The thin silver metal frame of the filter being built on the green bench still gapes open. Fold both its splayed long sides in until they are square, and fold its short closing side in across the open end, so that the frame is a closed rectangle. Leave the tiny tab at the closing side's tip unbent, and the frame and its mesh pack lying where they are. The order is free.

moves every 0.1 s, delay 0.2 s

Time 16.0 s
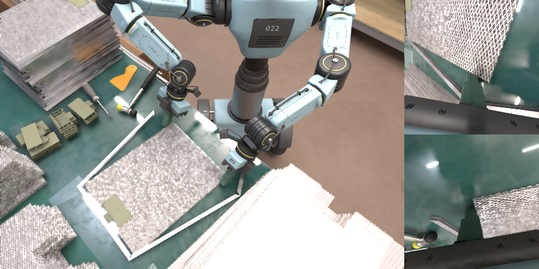C558 R464705388466589471567501425000e433616442 L515704331456580459559560553000e596652401

R498501498 L491503505
hold
L494503505
hold
hold
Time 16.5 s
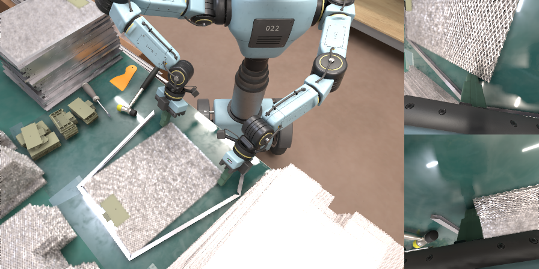C558 R463705388466589471566501425000e433616444 L514704331456580459559560553000e594652401

R498500501499499500500 L498501502502501500500
R495497504 L501499500502500499500
R492491506499497500500 L506493501502498497500
R490485506499496500500 L513486504503496495500
R485486509499495501500 L522486511504496494500e519478495
R479490513499495501500 L531490516504495493500e530476493
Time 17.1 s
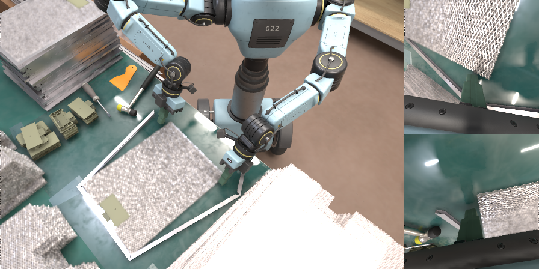C558 R459701391467589467570500429000e429618451 L517700332462584461560555558000e595650401

R476495515499494501500e487511543 L537495519505495492500e532478495
R475500515499494501500e499490536 L538500521505495492500
R476502513499494502500 L535504519505495492500
R480506512499494502500 L530509516505495492500
R486512509499495501500 L519512511504495492500
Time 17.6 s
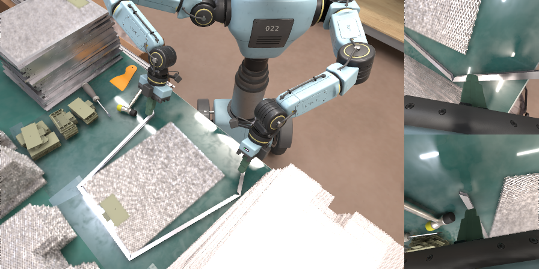C558 R447700398470587462578499437000e425617471 L536700343478591465561541568000e611639399

R492515505500496501500 L510515505504495493500
R498512501500497501500 L502513503503497496500
R501507499 L498507504502499498500
R506502498500502500500 L493501509502501500500
R509501495500504500500 L488500514503502500500
